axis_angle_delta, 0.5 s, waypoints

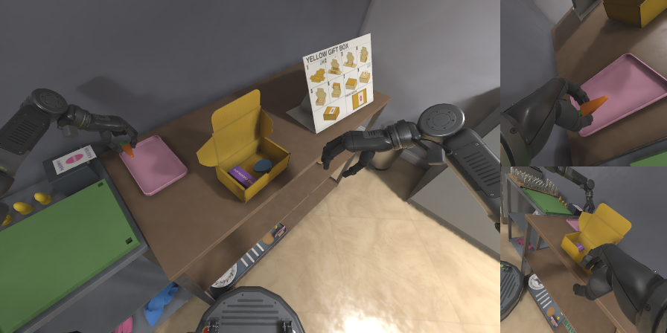R 425 -232 972, -8 30 -95, 32 91 26, 41, tips 15 19 125, 21 74 126, 4 75 125, -12 74 122, -27 77 110. L 571 429 908, 0 0 -100, -67 75 0, 25, tips 15 -25 124, 23 -65 125, 7 -66 125, -10 -40 59, -21 -40 53. Base. Head 0 49. Camera 83 1 1395, 63 0 -77, 1 -100 0

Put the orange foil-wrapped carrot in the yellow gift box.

right position: 0.1 0.0 0.0; gripper: 4.1; thumb: 0.0 0.0 0.0; index: 0.0 0.1 0.0; middle: 0.0 0.1 -0.1; ring: 0.0 0.0 0.0; little: 0.0 -0.1 -0.1
left position: -2.6 -3.5 0.4; rotation: -0.79 0.60 -0.14 0.2; gripper: 1.0; thumb: 0.1 -0.8 -0.2; index: 0.0 0.3 -0.1; middle: -0.1 0.5 -0.2; ring: 0.0 -0.1 -0.1; little: 0.0 -0.1 -0.1
base: 0.0 0.0 0.0
head: -0.1 -0.1
